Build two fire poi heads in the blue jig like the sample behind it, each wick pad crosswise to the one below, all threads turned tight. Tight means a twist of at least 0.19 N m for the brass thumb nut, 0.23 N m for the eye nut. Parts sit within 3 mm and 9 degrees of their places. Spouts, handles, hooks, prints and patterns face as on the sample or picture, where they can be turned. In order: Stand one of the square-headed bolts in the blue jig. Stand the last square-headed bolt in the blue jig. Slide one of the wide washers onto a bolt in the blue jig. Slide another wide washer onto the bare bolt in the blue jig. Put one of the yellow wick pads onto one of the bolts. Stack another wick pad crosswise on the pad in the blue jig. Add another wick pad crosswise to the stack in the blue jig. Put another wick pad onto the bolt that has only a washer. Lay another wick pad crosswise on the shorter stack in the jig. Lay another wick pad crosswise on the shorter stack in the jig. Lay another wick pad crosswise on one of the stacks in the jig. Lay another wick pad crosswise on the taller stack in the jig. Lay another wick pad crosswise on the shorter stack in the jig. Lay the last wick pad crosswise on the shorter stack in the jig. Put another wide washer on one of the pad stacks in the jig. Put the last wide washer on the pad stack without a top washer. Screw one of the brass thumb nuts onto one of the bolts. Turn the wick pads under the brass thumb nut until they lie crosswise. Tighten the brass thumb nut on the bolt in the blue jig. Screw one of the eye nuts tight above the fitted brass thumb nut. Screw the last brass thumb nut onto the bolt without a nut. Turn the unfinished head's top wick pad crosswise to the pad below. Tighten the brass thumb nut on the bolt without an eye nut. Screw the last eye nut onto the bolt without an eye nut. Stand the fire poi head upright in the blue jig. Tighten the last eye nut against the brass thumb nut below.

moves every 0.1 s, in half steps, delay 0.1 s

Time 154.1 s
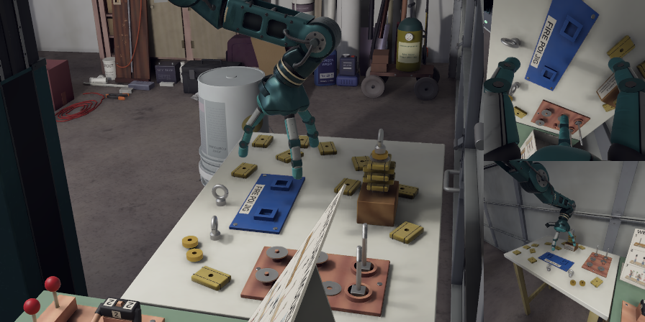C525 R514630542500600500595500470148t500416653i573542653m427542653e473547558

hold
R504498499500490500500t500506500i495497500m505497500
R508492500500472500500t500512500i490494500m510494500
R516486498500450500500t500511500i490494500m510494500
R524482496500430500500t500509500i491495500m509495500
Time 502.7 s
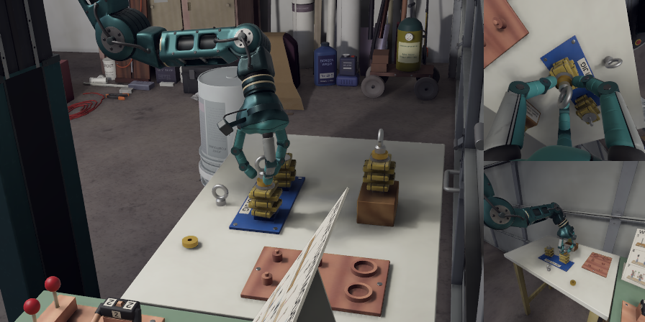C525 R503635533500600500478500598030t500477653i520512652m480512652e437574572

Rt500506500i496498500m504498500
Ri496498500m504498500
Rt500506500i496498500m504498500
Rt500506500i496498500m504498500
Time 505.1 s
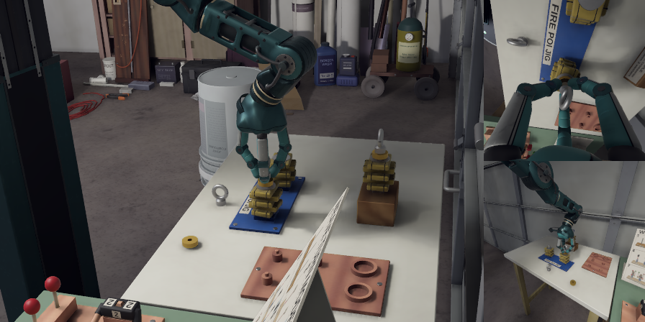C525 R504635533501600500579499438014t500486652i513508652m486508652e467545551

R496500500503618501500
R497500499503618501500
R500500500500620500500
R498500501500620500500
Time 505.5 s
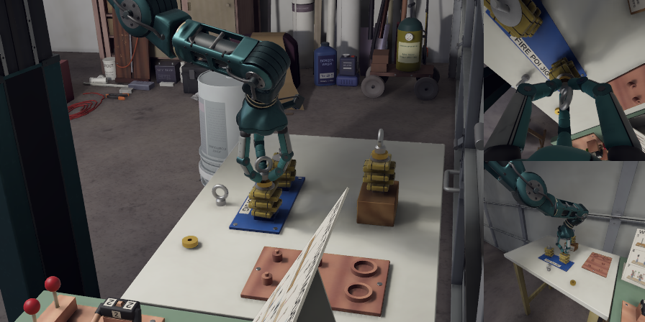C525 R503635533500600500493500400014t500486652i513508652m486508652e449562552

R498500501500618500500
R498500501500618500500
R498500501500618500500
R498500501500618500500
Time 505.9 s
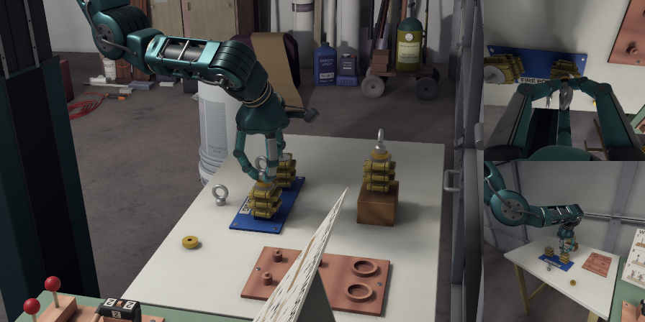C525 R503635533499600500420500441014t500486652i513508652m486508652e436572561

R498500501499616498500
R499500503499612498500
R499500503500596500500
R501500502498576501500
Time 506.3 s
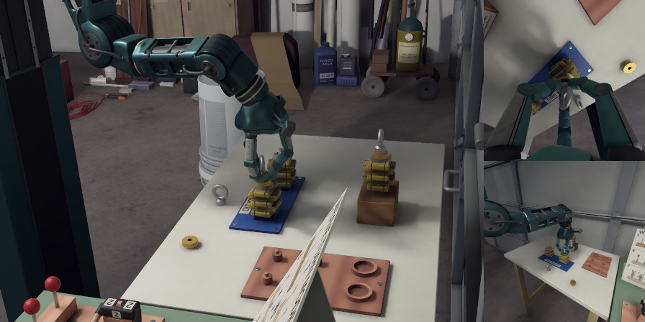C525 R503635533501600501401500515014t500486652i513508652m486508652e429577569

R500500500498544501500
R500500500500516500500
R498500501500504500500
hold
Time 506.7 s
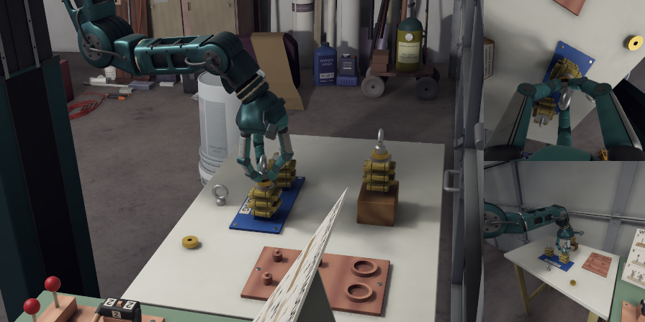C525 R503635533501600500406501535014t500486652i513508652m486508652e428577571

hold
R500500500500498500500t500508496i491495495m510493494
R500500500500496500500t500503499i497498499m504498499
R500500500500490500500t500499500i501500500m499500500
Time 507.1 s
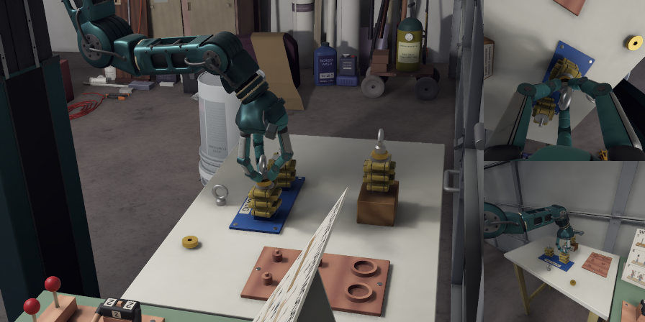C525 R503635533501600500406501534014t500486653i513508652m486508652e428577571

R498500501500478500500t500499500m499501500
R498500501501448502500t500498500i501501500m498501500
R500500500501416502500t500498500i502501500m498501500
R501500497500396500500t500493500i505503500m495503500
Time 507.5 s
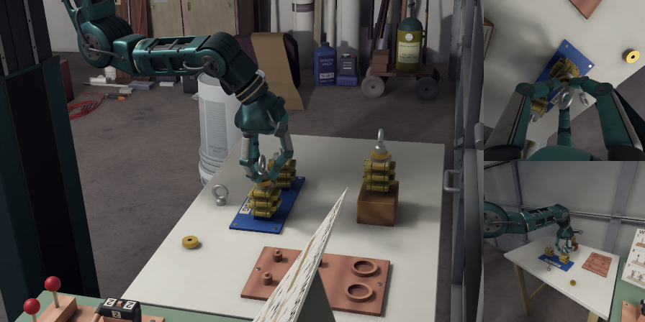C525 R503635533500600501400500507019t500483653i516509652m484509653e429577569

R501500497499390498500t500493499i505503500m496502500
R502500499499388498500i503502500
R502498499500386500500t500498500
R502498499500386500500
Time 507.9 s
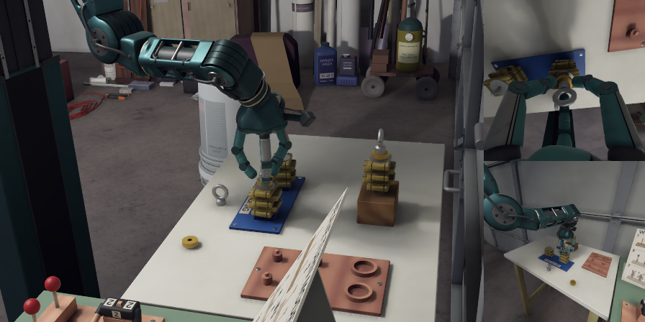C525 R503635533500600500425500433030t500476652i520512652m480511653e435573562

R502498499502386499500t500501500
R500500500502386499500
R500500500500386500500
R500498500498388501500
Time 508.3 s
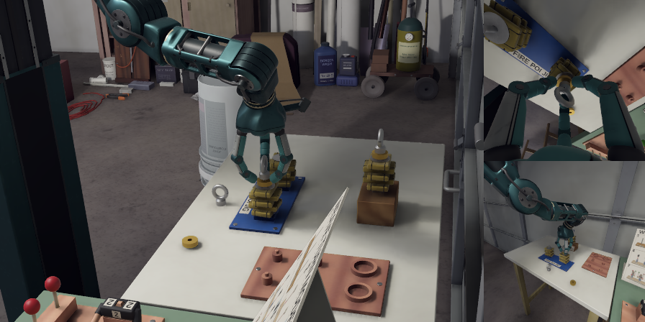C525 R503635533501600500499500400030t500477652i520512652m480511653e448563553

R503498501500388500500
R501498502500386500500
R501498502500386500500
R499500503498386501500
